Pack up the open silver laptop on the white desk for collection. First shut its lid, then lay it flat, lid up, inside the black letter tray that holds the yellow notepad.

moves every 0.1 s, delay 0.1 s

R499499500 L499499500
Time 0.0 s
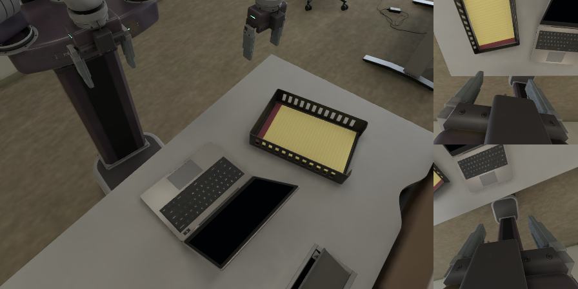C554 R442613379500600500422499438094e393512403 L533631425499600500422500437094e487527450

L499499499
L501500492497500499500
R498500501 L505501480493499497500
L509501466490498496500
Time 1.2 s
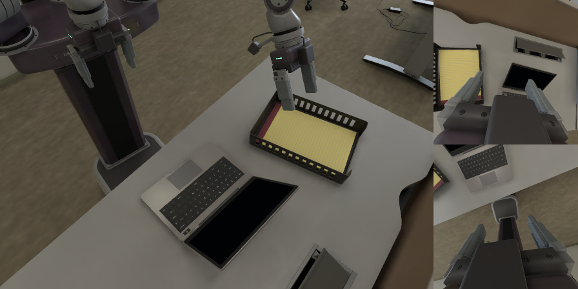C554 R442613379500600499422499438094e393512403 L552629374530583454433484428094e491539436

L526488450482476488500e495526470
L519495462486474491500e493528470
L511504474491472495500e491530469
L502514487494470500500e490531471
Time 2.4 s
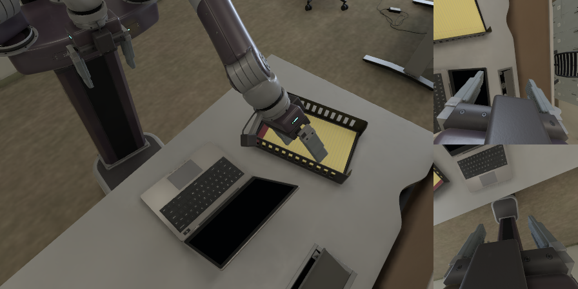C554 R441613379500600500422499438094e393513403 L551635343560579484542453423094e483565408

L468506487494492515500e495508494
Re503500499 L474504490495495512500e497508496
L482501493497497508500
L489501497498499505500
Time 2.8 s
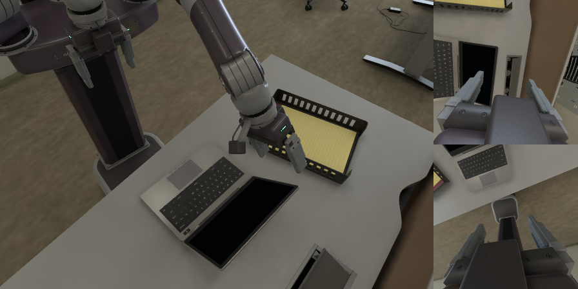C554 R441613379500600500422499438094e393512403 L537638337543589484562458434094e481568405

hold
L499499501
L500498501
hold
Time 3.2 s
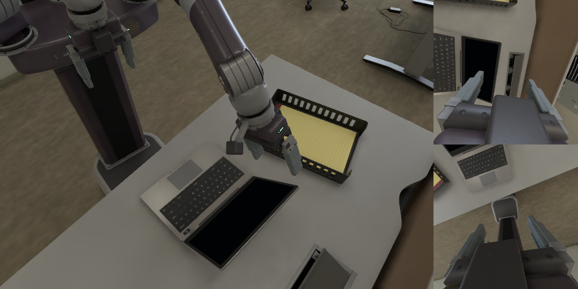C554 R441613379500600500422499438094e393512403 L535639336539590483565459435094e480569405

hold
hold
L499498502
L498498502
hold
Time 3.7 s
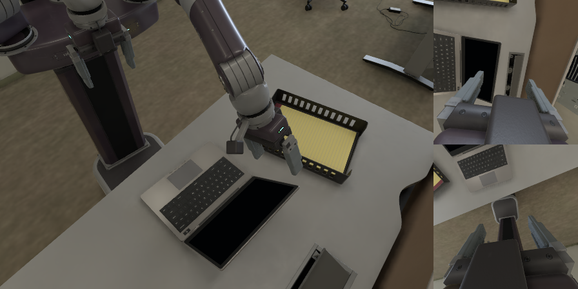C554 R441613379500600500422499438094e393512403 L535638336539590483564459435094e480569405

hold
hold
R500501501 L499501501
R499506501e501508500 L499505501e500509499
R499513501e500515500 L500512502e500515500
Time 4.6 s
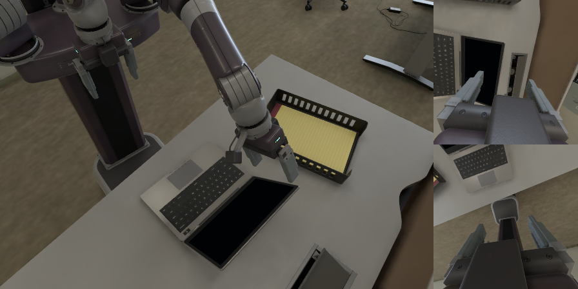C554 R442623379500600500422499438094e394520403 L535648336539590483564459435094e480576405

R499522501e501522499 L499521501e500523499
R499520501e500522500 L499518501e500522499
R499521501e500523499 L499520501e500524499
R499521500e500523500 L499521501e500524499
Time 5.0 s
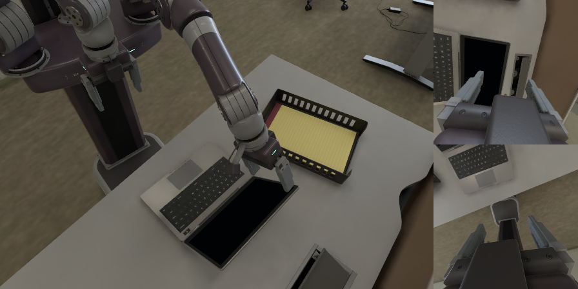C554 R442633379500600500422499438094e394530403 L535658336539590483564459435094e480586405

R499521500e500523500 L499522501e500525499
R499522501e501523499 L499522501e500525499
R499521501e501522500 L499520501e500524499
R499520501e500522500 L500519501e500523499
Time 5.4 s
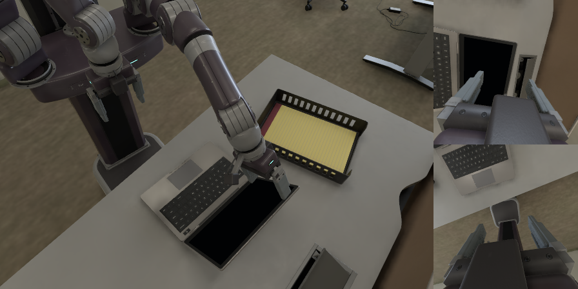C554 R441643379500600500422499438094e394540403 L534668336539590483564460435094e480596405

R500519501e499522500 L499518501e500522500
R500515501e498521501 L499515501e500521500
R499508501e498513501 L499508501
R499503501
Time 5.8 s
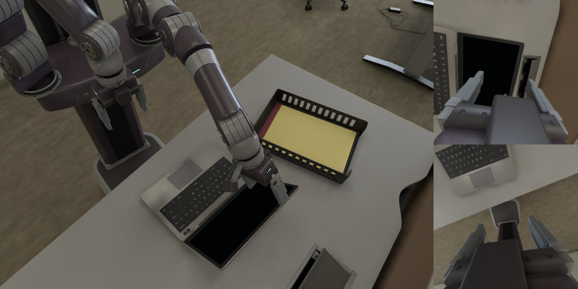C554 R442650379500600500422499438094e393549403 L535675336539590483564459435094e480605405

hold
hold
hold
hold
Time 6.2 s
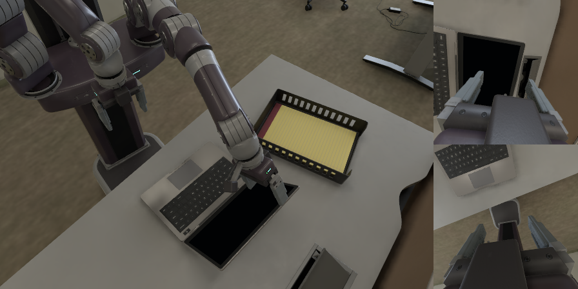C554 R441650379500600500422499438094e393550403 L535676336539590483564459435094e480606405

R495499496 L501505501
R489499492 L503510500
R480500485 L506517499500499500500
R472500479 L507522499
R467499474 L506520500
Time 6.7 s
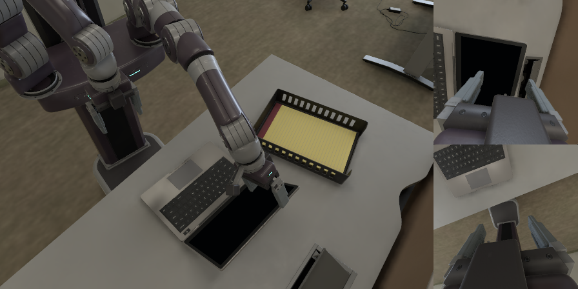C554 R437650375500600500422500438094e391549402 L536680336539590483565460435094e481610405

R465499472 L502514501
R463500472 L495507505501500500500
R463500472 L487503510503499501500
R463499471 L478499514506499502500
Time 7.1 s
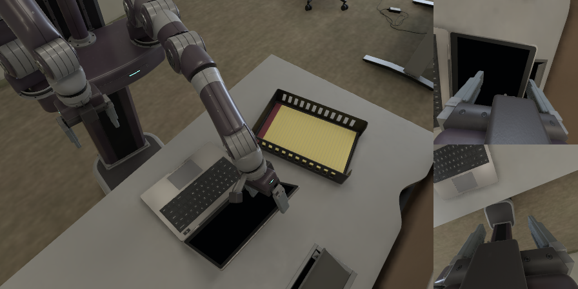C554 R423650363500600500422501438094e385548400 L537687336539590484565460435094e482616404

R463499472 L470499518508499503500
R464499473 L467498519510499504500
R468500475 L468497519510499504500
R477500481 L469498518510499504500
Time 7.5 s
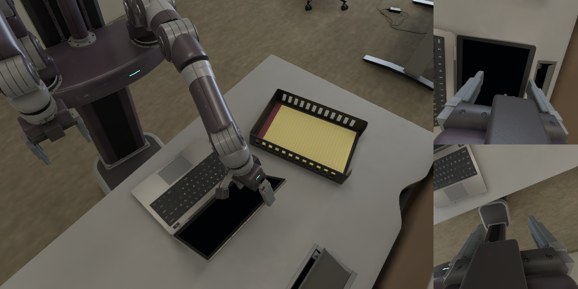C554 R408650352500600501422501438094e381548397 L527686342537593493568468433094e478607404

R485499489 L470497518510499504500
R492499495 L469497519510499504500
L471497518510499504500
R500499501499500500500 L477497514508500503500
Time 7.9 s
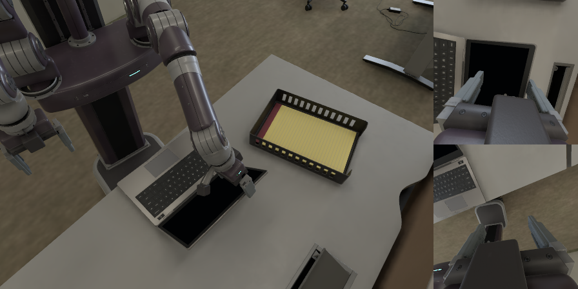C554 R401650346500600500422500438094e379549395 L516685348533594505570479431094e472601404

L484499510506500503500
L492499506
L497500503
hold
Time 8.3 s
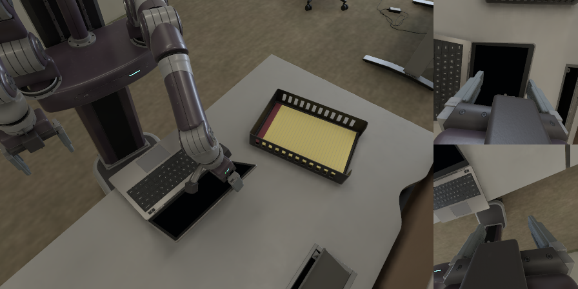C554 R401650346500600500422500438094e379549395 L508684353529595515571489430094e470600403

hold
hold
hold
R499499502
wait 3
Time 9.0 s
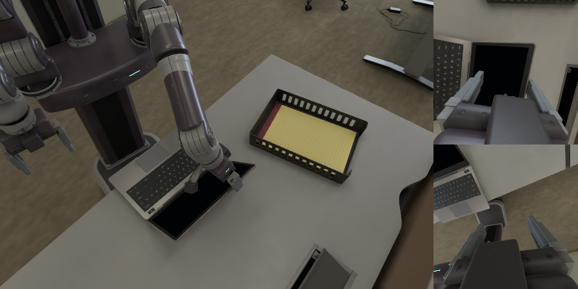C554 R400650346500600500422500438094e379549395 L508684353529595515571489430094e470600403

L503502500
L506506498
L506513499502500502500
L505519502503499503500
L503518503503499503500
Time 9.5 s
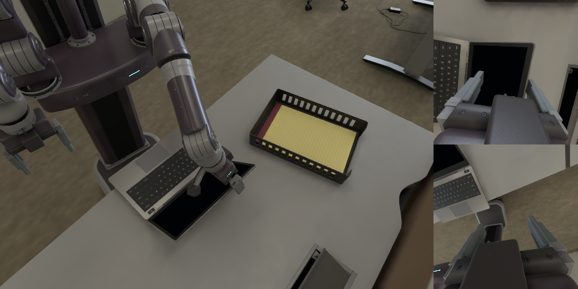C554 R400650346500600500422500438094e379549395 L509687353528595516571491430094e471604402

L501512502
L500505501500500501500
hold
hold
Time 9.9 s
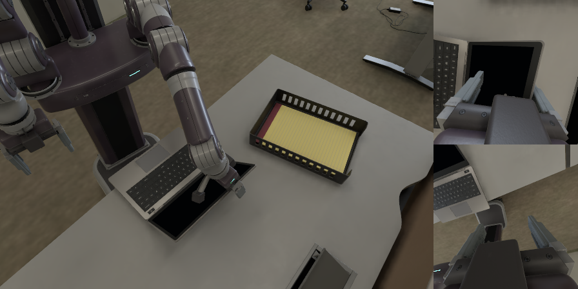C554 R400650346500600500422500438094e379549395 L510693353525595519572496431094e473611401

L501499502500500500481
hold
hold
hold
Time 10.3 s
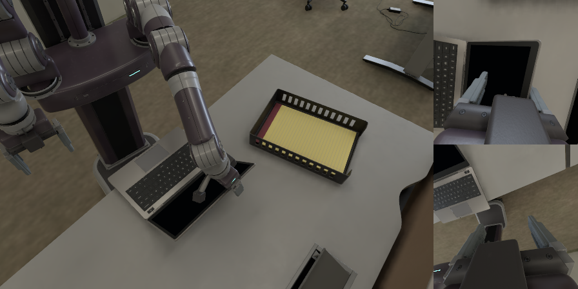C554 R400650346500600500422500438094e379549395 L510693353524595520572497431077e473611401

L499500501499500499495
L498497502498500497500
L498494502495500494490
L496490503492500492500
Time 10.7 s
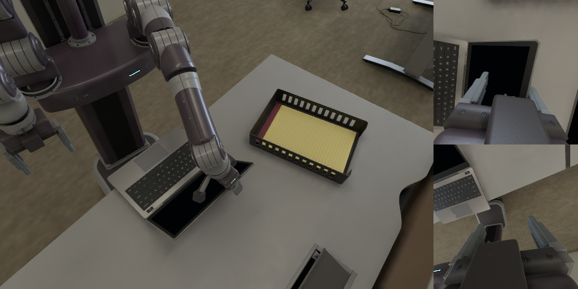C554 R400650346500600500422500438094e379549395 L510692354523595521572498431073e473611401

L495489504490500489490
L493485506487500487490
L491484508485500485490
L488483511484500483500
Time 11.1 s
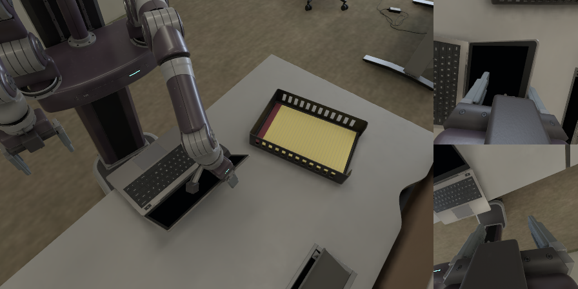C554 R400650346500600500422500438094e379549395 L507687357528595516572491431070e470599404

L486484514483500483500
L483484517483500483500
L480486520484499483500
L477490523486499485490
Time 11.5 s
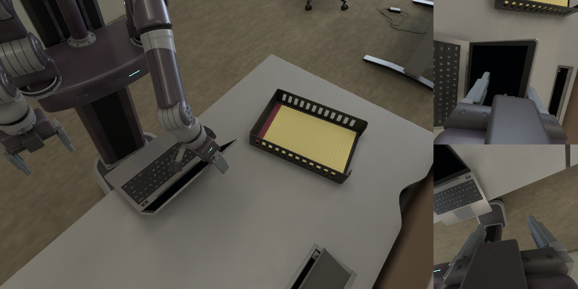C554 R400650346500600500422500438094e379549395 L500679363541591503569471433068e461583413

L474494525488500487500
L474498526490500488490
L473502528491500489490
L476504524491500489490
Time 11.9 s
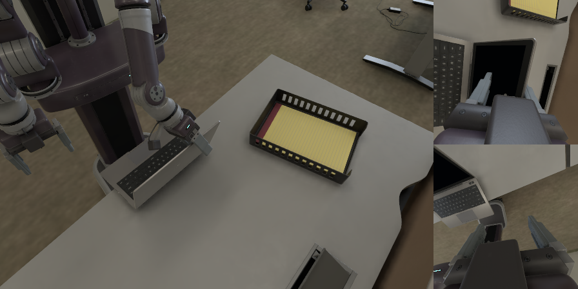C554 R400650346500600500422500438094e379549395 L489675374551586493565457438060e452574423

L475512527493500490490
L478513524493500490490
L479519524494500492490
L486517517495499492490
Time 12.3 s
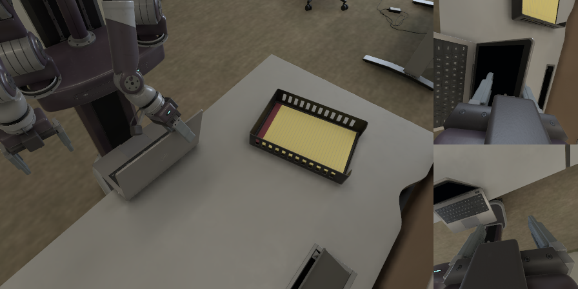C554 R400650346500600500422500438094e379549394 L478676384555583488563450440053e445572430

L490521515497499493490
L502500498500500500490
L506501495501501501490
L508502493498500498490
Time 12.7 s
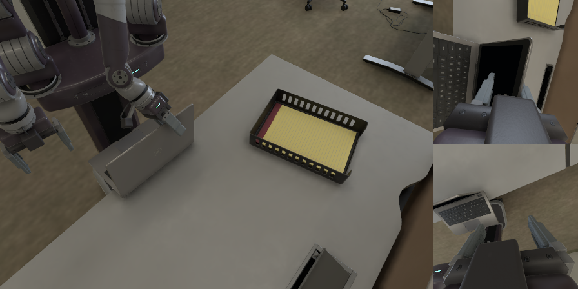C554 R400650347500600499422500438094e379549394 L473675388555583487563449441045e443570433

L503504500497499496490
L503503500496499495490
L503503500496499495490
L504503499
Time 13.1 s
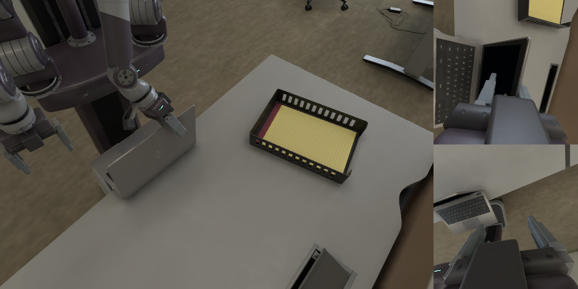C554 R400650346500600499422500438094e379549395 L473675386552584489564452439041e444569432

L505503498
L504501499495499494490
L504500499
L505501498494501493490
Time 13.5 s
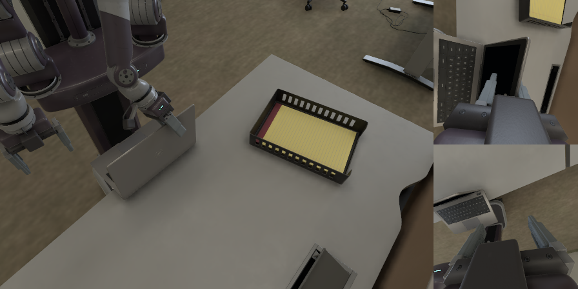C554 R400650346500600499422500438094e379549395 L473674387552585490565454439038e444568432

L505501498494500493490
L505501498495500494490
L505501498
L504502498495501494490
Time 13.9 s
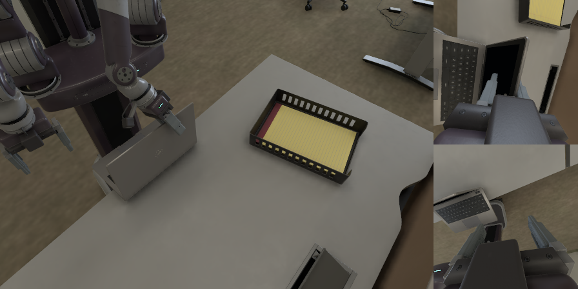C554 R400650346500600499422500438094e379549395 L473673387552585490565453440036e444568433

L507502496494500493490
L513503492494499493490
L520504486
L525504481495501493500
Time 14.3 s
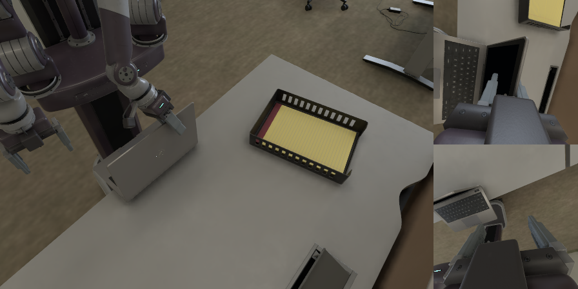C554 R400650346500600499422500438094e379549395 L474672386552585491566454441035e444568432

L527503481495501493500
L527503481496501492500
L523502484496501492500
L518500488496501492500
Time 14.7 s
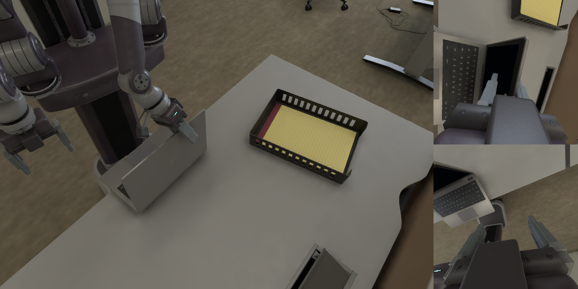C554 R400650346500600499422500438094e379549395 L484673378551586492569454444035e449570427

L512501493496501492500
hold
hold
hold
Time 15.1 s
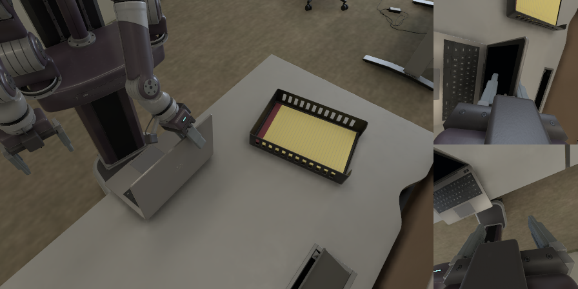C554 R400650346500600500422500438094e379549395 L488673374551586492569454445034e451572424

L501502500495502490500
L499504502493502489500
L496505505492501488500
L494506507491501487500
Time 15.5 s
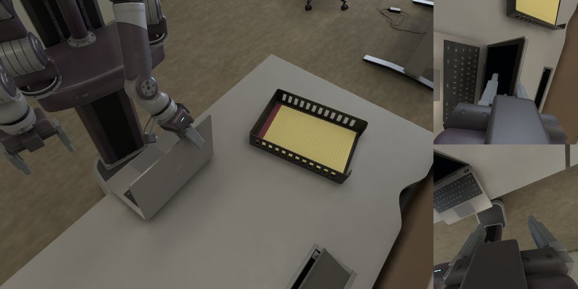C554 R400650346500600500422500438094e379549395 L487674375553584490568452445034e450572425

L490507510490500486500
L485509514490500487500
L482512517491500488490
L481516518493500490490
